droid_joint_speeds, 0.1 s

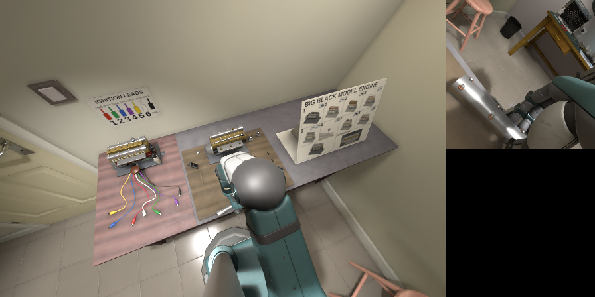R joints -92 54 105 59 171, 60 349 903, -10 -2 -99, 16 -99 0, 19, tips 15 29 124, 24 63 125, 7 63 125. Torso joints 774. Base. Head 71 60. Camera -38 236 1709, 17 47 -87, 94 -33 0

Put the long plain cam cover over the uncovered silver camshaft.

[0.02, -0.29, 0.11, 0.15, -0.13, 0.96, 0.000, 0.000, 0.000, 0.000, 0.000, 0.000, 0.000, 0.000, 0.000, 0.000, 0.000, 0.000, 0.00, 0.00, 0.00]
